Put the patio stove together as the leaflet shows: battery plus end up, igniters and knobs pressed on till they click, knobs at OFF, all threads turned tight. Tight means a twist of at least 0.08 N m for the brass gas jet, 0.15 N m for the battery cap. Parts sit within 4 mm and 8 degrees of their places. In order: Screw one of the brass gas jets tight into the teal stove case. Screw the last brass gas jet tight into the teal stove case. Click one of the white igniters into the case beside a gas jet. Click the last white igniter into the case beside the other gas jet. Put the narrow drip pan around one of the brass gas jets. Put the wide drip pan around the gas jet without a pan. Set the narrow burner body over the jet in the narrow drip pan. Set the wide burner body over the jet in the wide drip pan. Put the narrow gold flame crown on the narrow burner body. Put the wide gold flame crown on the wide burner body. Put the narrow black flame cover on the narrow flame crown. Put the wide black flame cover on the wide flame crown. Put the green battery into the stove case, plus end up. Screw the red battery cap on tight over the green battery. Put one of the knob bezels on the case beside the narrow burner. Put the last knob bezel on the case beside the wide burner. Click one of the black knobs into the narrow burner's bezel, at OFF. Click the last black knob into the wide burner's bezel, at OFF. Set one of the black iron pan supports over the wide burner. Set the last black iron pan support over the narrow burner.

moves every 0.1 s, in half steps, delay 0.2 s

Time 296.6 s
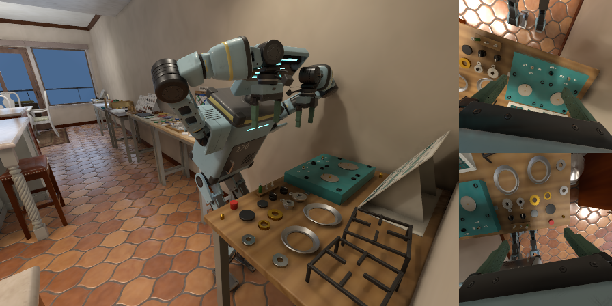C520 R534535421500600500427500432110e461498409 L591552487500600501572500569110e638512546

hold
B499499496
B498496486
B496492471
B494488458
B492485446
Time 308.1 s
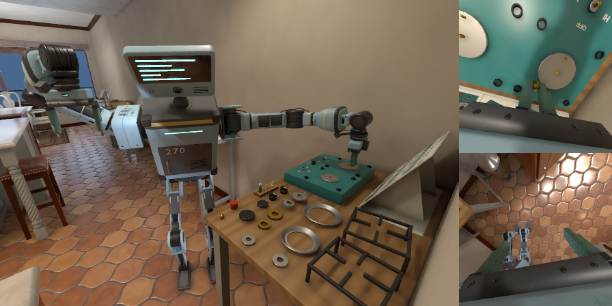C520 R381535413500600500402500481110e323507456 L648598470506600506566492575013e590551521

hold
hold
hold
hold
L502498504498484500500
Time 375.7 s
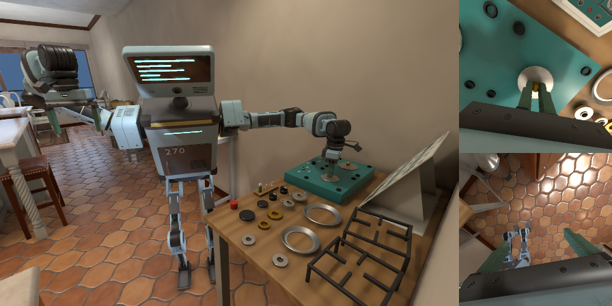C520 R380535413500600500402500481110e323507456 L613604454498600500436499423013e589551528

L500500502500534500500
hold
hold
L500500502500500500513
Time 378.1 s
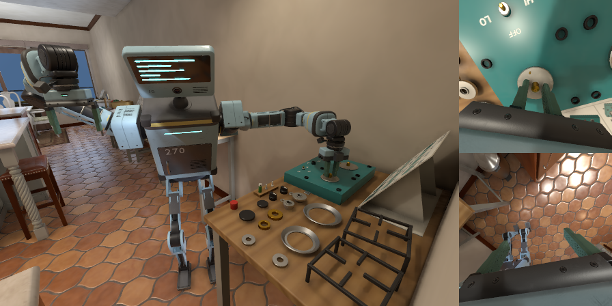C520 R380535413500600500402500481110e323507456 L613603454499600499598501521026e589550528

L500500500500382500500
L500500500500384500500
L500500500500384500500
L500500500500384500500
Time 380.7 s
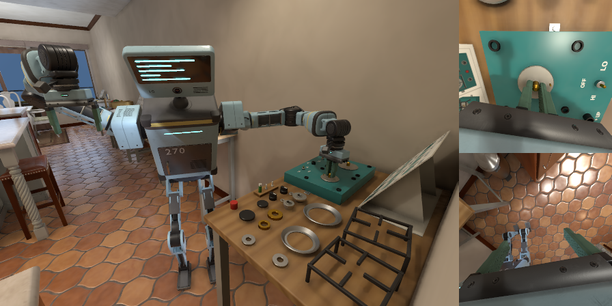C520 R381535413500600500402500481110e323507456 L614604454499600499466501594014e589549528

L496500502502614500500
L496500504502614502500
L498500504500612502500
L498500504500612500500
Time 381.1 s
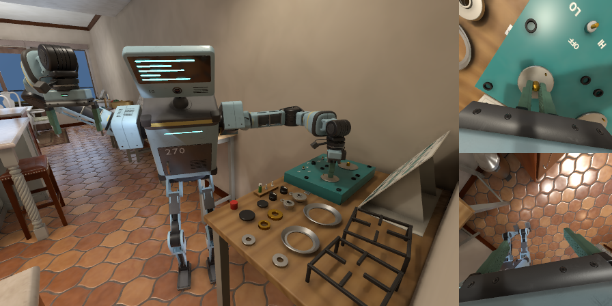C520 R381535413500600500402500481110e323507456 L614604454499600499549502587014e589549528

L498500504500614500500
L498500504500614500500
L498500504500614500500
L500500504502614500500
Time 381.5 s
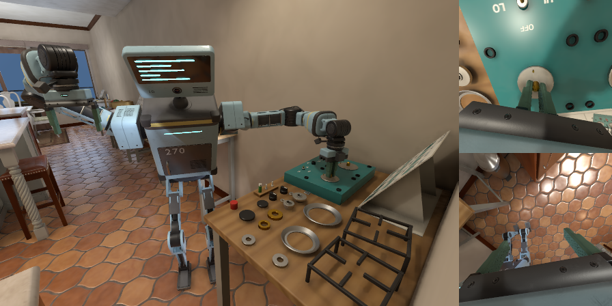C520 R380535413500600500402500481110e323507456 L614604454498600499598502520013e589549528

L500500504502614500500
L500500504500614500500
L500500504500612500500
L500500504500614500500
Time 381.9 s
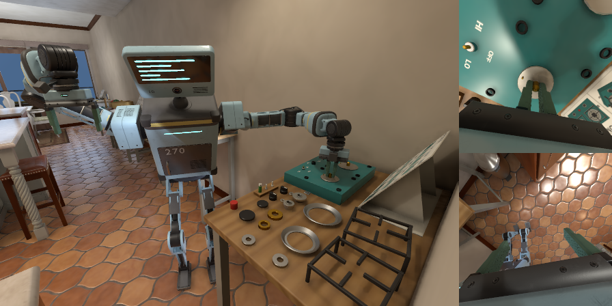C520 R380535413500600500402500481110e323507456 L613604454498600499579501439013e589550528

L500500504500614498500
L500500504500614498500
L500500504500614500500
L500500504500614500500
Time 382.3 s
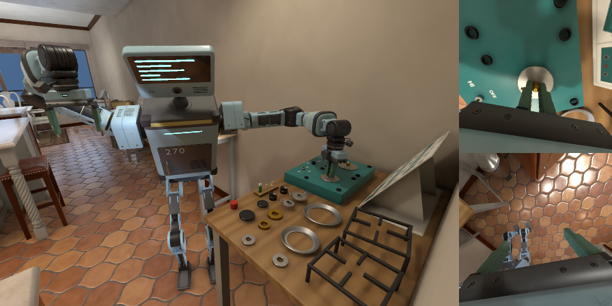C520 R380535413500600500402500481110e323507456 L613604454498600499505499400013e589550528

L500500502500608500500
L500500502500588500500
L500500502500564500500
L500500502500534500500
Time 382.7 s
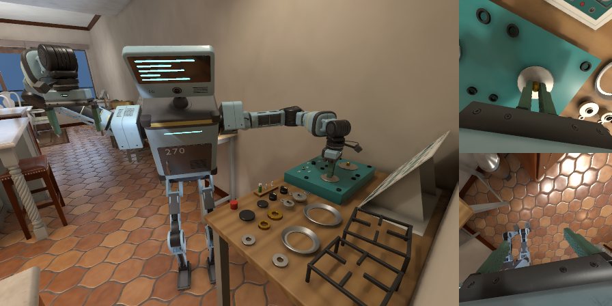C520 R380535413500600500402500481110e323507456 L613604454499600499429498430013e589549528

hold
hold
L500500502500500500513
hold
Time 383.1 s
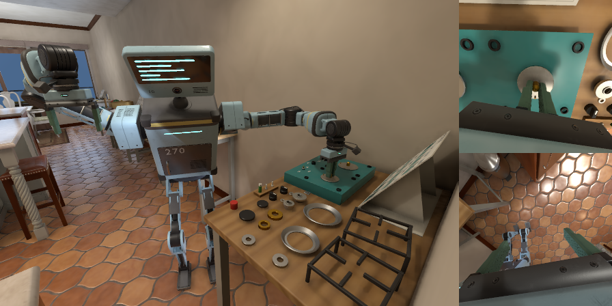C520 R380535413500600500402500481110e323507456 L613604454499600499411498454013e589549528

hold
hold
L502500500500492500500
L500498500500454500500
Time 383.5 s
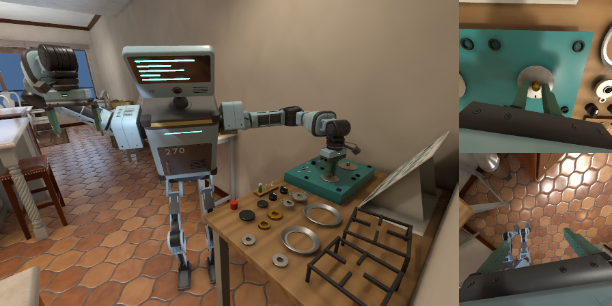C520 R380535413500600500402500481110e323507456 L613604455499600499411498455026e589549528

L500498500500414500500
L500498500500396500500
L500500500500392500500
L500500500500392500500
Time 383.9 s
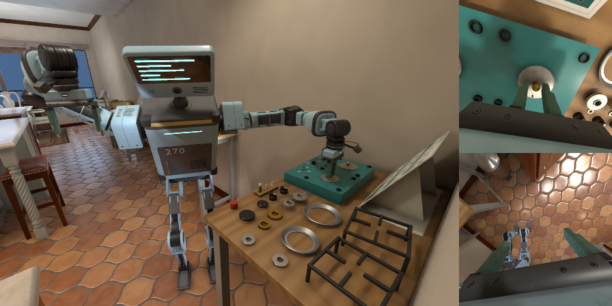C520 R380535413500600500402500481110e323507456 L613604455499600499431498428026e589549528

L500500500500392502500
L500500500502392502500
L500500500502392500500
L500502500500392500500
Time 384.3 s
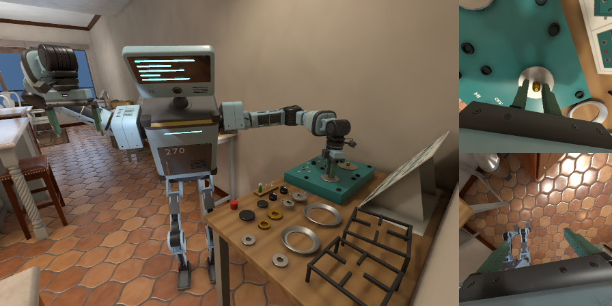C520 R380535413500600500402500481110e323507456 L614603455498600499505499400026e589548528

L500500500500392500500
L498500500502392500500e502510498
L500500500502392500500
L500500500500392500500
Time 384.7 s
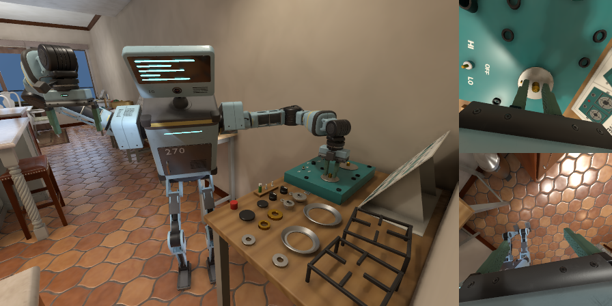C520 R380535413500600500402500481110e323507456 L614603455498600499577500436026e589548528

L500500502500392500500
L500500500500392500500
L500500500500398500500
L500500500500428500500
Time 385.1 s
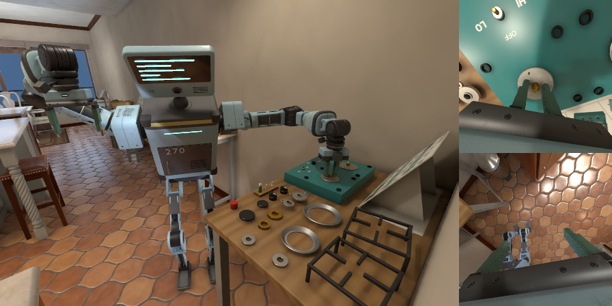C520 R380535413500600500402500481110e323507456 L613603455499600499599502512026e589549528

L500500500500462500473
L500500500500484502500
hold
L502500500500500500500
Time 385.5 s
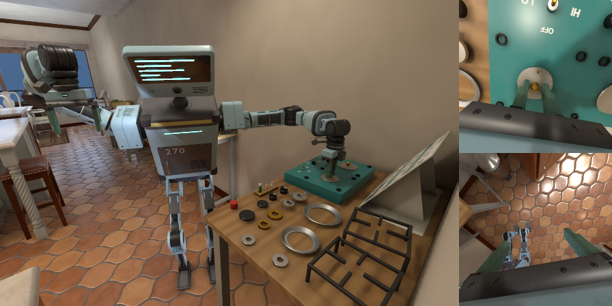C520 R380535413500600500402500481110e323507456 L613603455499600499578502562019e589549528

hold
hold
L502500500500544500500
L502500500500588500500
L502500500500602500500
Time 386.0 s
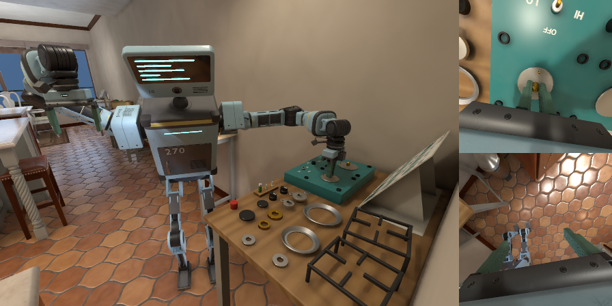C520 R380535413500600500402500481110e323507456 L613603455498600499580502561014e589549528

L502500500500604500500
L502500500498604500500
L502500500498604500500
L502500498500604500500
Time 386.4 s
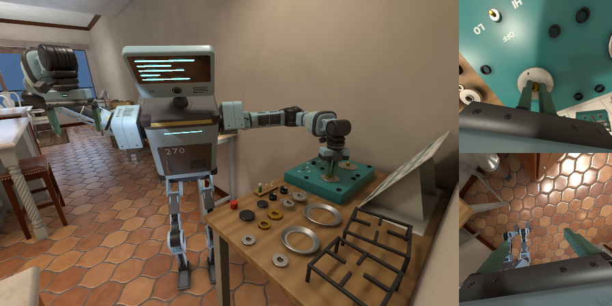C520 R380535413500600500402500481110e323507456 L614603455498600500599502488014e589550528

L500500498500604500500
L500500498498604500500
L500500498498604500500
L500500498500604500500
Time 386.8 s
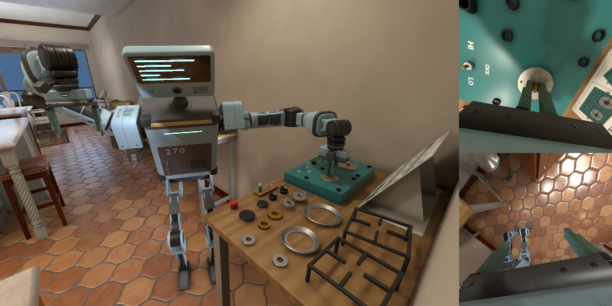C520 R380535413500600500402500481110e323507456 L614603454498600500561501421014e589550528

L498500498500604500500
L498500500498604500500
L500500500498604500500
L500500500500604500500
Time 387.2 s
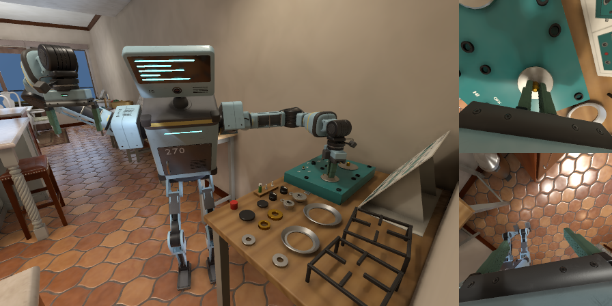C520 R380535413500600500402500481110e323507456 L614604454498600500488499401014e589551527

L500500500500602500500
L500500500500586500500
L498500500500564500500
L500500500500536500500
